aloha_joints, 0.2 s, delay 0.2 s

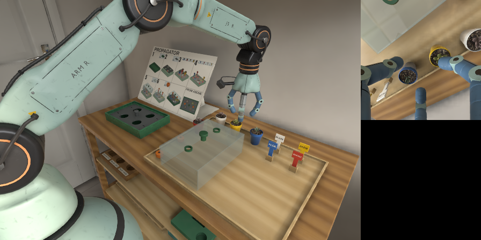R joints 102 51 63 11 69 -41, -150 -629 124, 1 1 -100, 42 -91 0, 58, tips 0 -37 147, 32 19 146, -32 18 147. Torso joints 208. Base. Camera -474 -19 474, 63 -60 -49, -70 -72 -3
[1.782, 0.888, 1.101, 0.194, 1.207, -0.719, 0.41, 0.000, -0.037, 0.147, 0.032, 0.019, 0.146, -0.032, 0.018, 0.147, 0.208, 0.000, 0.000, 0.000]

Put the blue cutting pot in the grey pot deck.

[1.840, 1.026, 0.903, 0.177, 1.269, -0.773, 0.41, 0.000, -0.037, 0.147, 0.032, 0.019, 0.146, -0.032, 0.019, 0.146, 0.208, 0.000, 0.000, 0.000]
